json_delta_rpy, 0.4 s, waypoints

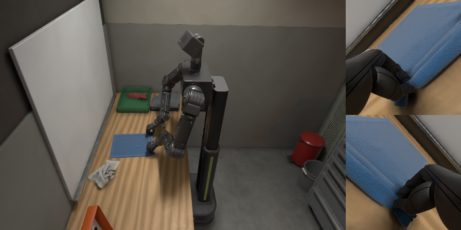R 352 -130 21, 10 4 -99, 98 18 11, 0, tips 14 30 105, 18 41 105, 5 42 106, -11 38 102, -23 39 92. L 335 44 20, 11 -4 -99, -99 7 -11, 1, tips 15 -28 104, 18 -44 106, 2 -41 104, -11 -39 103, -23 -40 91. Base. Camera 214 1279 1254, -2 -81 -59, -100 1 2

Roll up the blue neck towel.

{"right": {"position": {"x": -11.2, "y": -1.1, "z": 0.4}, "rotation": {"roll": -0.1, "pitch": 3.2, "yaw": 0.0}, "thumb": {"thumb_x": 5.0, "thumb_y": 40.1, "thumb_z": -25.0}, "index": {"index_x": -3.0, "index_y": -22.0, "index_z": -13.0}, "middle": {"middle_x": 0.1, "middle_y": -12.9, "middle_z": -7.1}, "ring": {"ring_x": 0.0, "ring_y": -0.2, "ring_z": -0.1}, "little": {"little_x": 0.0, "little_y": -0.1, "little_z": 0.0}}, "left": {"position": {"x": -8.3, "y": 1.9, "z": 0.6}, "rotation": {"roll": 0.4, "pitch": 3.7, "yaw": 0.6}, "grip": 0.00, "thumb": {"thumb_x": 4.0, "thumb_y": -39.9, "thumb_z": -24.0}, "index": {"index_x": -3.2, "index_y": 24.2, "index_z": -13.1}, "middle": {"middle_x": 2.9, "middle_y": 11.7, "middle_z": -5.7}, "ring": {"ring_x": 0.2, "ring_y": 0.8, "ring_z": -0.3}, "little": {"little_x": -0.3, "little_y": -0.8, "little_z": -0.1}}}
